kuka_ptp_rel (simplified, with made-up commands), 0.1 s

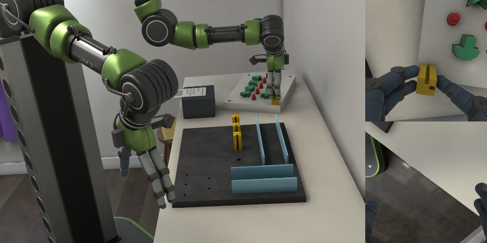R joints -8 58 17 6 -115 9, 666 -124 174, 0 0 -100, 100 0 0, 126, tips 0 -75 146, 12 74 147, -12 74 147. L joints 42 13 78 -37 -85 -99, 399 580 69, 2 -4 -100, -52 85 -5, 20, tips 0 19 145, 12 -17 147, -12 -18 147. Torso joints 744. Base. Camera 1334 -499 656, -73 53 -42, 63 77 -11

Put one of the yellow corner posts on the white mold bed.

L: PTP_REL {A1 -0.03, A2 0.05, A3 0.28, A4 0.01, A5 -0.28, A6 -0.17}
L: GRIP(27.9)
L: SET_thumb({thumb_x 0.0, thumb_y 1.5, thumb_z 0.0})
L: SET_index({index_x 0.0, index_y -2.8, index_z 0.0})
L: SET_middle({middle_x 0.0, middle_y -1.8, middle_z 0.0})
